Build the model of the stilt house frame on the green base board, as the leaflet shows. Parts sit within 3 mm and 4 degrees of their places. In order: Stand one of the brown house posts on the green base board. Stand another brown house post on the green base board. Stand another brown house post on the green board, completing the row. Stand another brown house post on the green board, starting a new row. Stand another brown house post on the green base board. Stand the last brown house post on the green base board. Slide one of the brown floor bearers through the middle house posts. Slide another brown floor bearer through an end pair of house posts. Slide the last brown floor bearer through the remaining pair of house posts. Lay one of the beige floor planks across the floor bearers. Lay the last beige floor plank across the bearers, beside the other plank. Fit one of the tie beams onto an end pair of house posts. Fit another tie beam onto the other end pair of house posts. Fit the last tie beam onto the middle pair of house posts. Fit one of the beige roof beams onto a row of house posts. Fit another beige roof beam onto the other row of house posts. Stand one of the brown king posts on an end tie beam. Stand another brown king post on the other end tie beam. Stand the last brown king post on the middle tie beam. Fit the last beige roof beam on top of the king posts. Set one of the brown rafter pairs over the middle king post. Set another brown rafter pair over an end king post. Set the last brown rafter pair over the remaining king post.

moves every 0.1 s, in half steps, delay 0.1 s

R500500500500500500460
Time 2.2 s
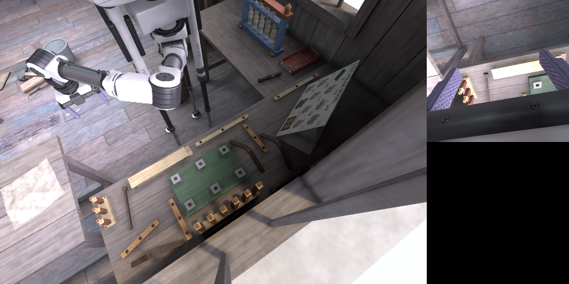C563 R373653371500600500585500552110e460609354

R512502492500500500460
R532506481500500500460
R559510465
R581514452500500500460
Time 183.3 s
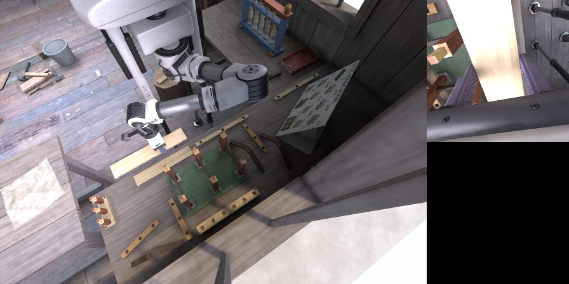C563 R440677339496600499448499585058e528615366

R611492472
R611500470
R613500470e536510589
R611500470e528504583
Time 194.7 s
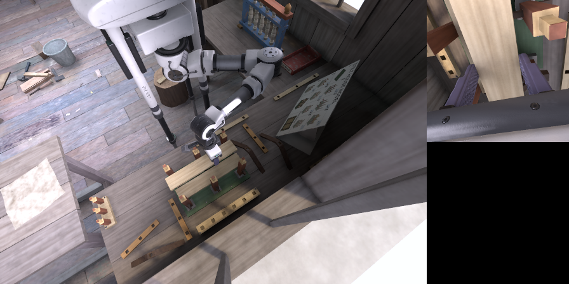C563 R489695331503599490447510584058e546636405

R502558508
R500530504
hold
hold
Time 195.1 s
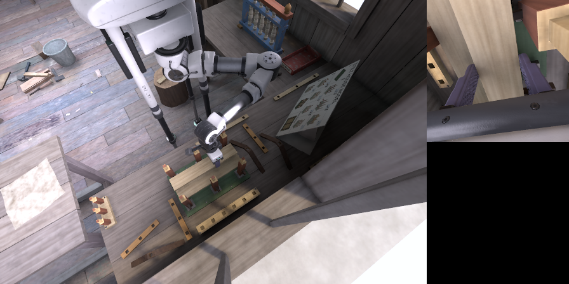C563 R489703332503599489448511585058e546641406

hold
R500500502
R498504504
R496506508
R494504508
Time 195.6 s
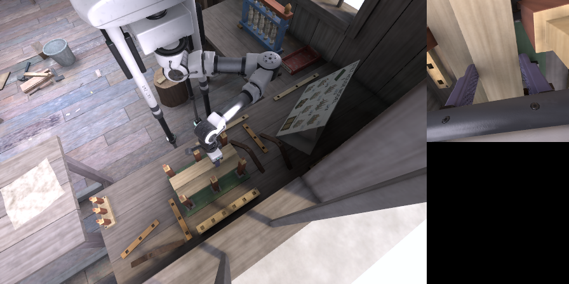C563 R488704333503599489448510584058e546642406

R494504508
R494506508
R496508506
R498508502
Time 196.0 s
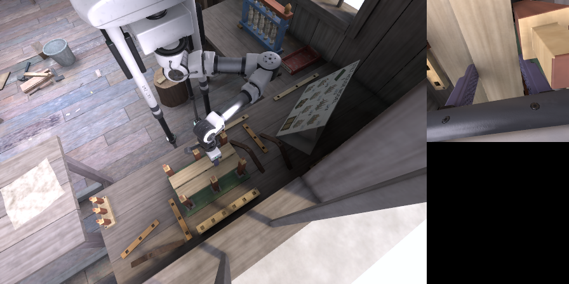C563 R487705334503599489448511585058e546642407

R500510500
R500512500
R500508500
hold
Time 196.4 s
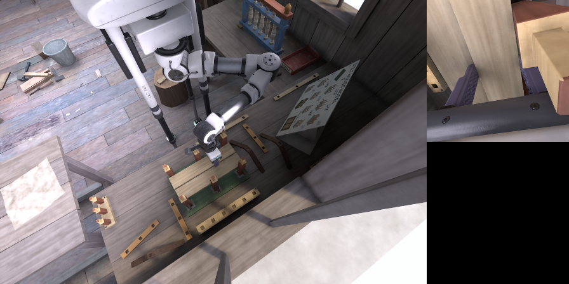C563 R487708334503599489448511584058e546643407

hold
R500500500500500500511
hold
hold
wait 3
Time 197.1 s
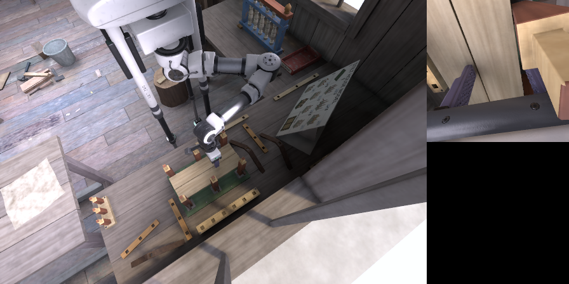C563 R487708334503599489448511584069e546643407

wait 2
R500478502
R500450502
R500420500
R500404500
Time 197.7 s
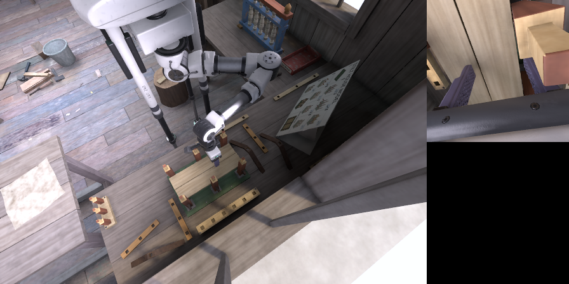C563 R487698335503599489448511584069e546638407

R504392502500498500500e496450504
R510392506500492500468e496452512
R532406521502476502500e497460540
R553428537502458504500e497470572
